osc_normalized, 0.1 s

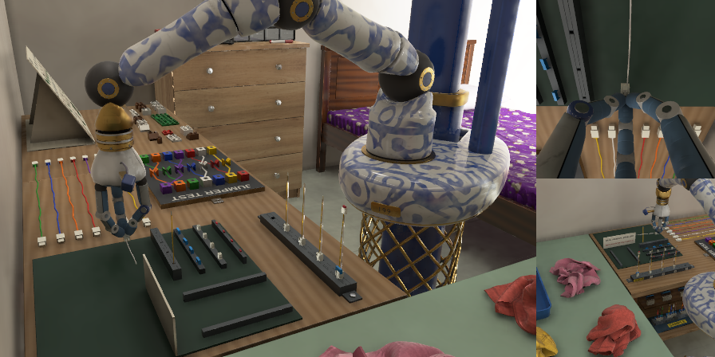R 565 -324 45, 1 0 -100, 48 -88 1, 0, tips 0 -9 147, 7 5 147, -6 3 147. Camera 1073 298 430, -79 -50 -36, -54 84 1

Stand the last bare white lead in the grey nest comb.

[0.004, 0.024, 0.145, 0.002, 0.001, 0.022, 1.00, 0.000, 0.000, 0.000, 0.000, 0.000, 0.000, 0.000, 0.000, 0.000]
